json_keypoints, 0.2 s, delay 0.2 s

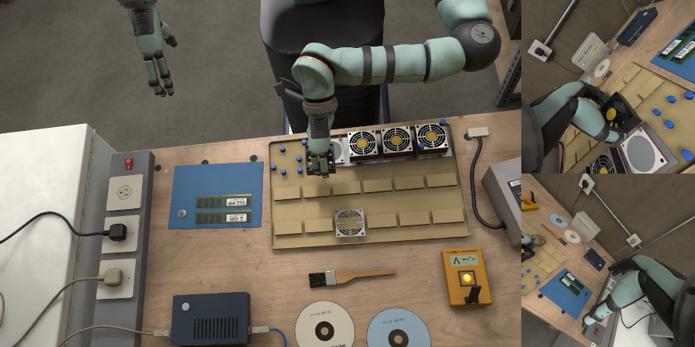R 446 -234 1245, 0 0 -100, 100 0 0, 81, tips 13 -10 103, 18 89 104, 3 90 105. L 510 -1 973, 3 0 -100, -100 -4 -3, 54, tips 13 -6 104, 17 -72 105, 3 -73 105. Camera 932 75 1900, -38 -20 -90, -3 98 -20
{"right": {"points": [446.5, -234.4, 1365.0, 395.8, -234.2, 1245.1, 496.4, -234.1, 1244.8], "thumb": [12.6, -10.3, 103.3], "index": [17.8, 89.0, 104.3], "middle": [3.4, 89.6, 105.3]}, "left": {"points": [506.1, -0.6, 1092.5, 472.4, -2.3, 971.5, 546.7, 0.5, 973.6], "thumb": [12.6, -5.5, 104.4], "index": [17.5, -72.2, 105.2], "middle": [3.2, -72.8, 105.1]}}

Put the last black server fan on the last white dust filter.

{"right": {"points": [446.3, -233.6, 1365.0, 395.8, -233.5, 1245.1, 496.4, -233.5, 1244.9]}, "left": {"points": [461.3, 15.6, 1085.3, 433.5, 14.6, 964.8, 492.9, 17.4, 965.8], "thumb": [13.6, -24.1, 102.4], "index": [17.6, -58.9, 104.1], "middle": [3.2, -66.6, 104.1]}}
